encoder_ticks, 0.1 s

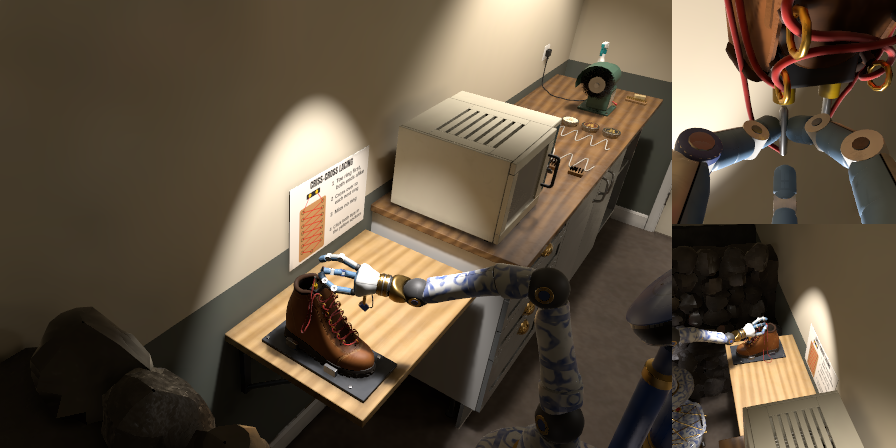R joints 40 18 40 107 -27 -31 -50, 718 4 1067, 98 21 0, -18 86 48, 24, tips 0 -11 147, 9 5 147, -33 20 149. Torso joints 326. Base. Camera 128 1117 2038, 38 -75 -54, -88 -48 5
2504,2253,2502,3261,1746,1699,1478,24,0,-11,147,9,5,147,-33,20,149,326,0,0,2048

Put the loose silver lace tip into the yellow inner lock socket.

2502,2255,2500,3263,1748,1695,1474,9,0,-8,145,5,1,144,-34,20,149,326,0,0,2048
